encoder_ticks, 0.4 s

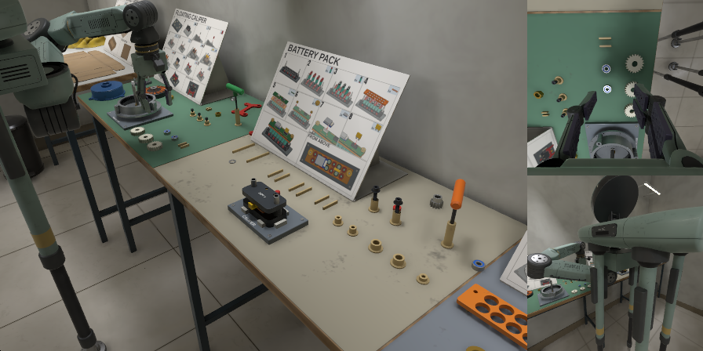R joints -82 104 62 135 59 99 32, 513 47 118, 0 0 -100, -100 1 0, 60. Torso joints 587. Base. Camera 98 -1122 572, 47 71 -52, 81 -58 -5
1119,3236,2749,3582,2722,3170,2407,60,587,0,0,2048

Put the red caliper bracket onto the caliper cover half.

1173,3265,2711,3469,2688,3234,2499,28,587,0,0,2048
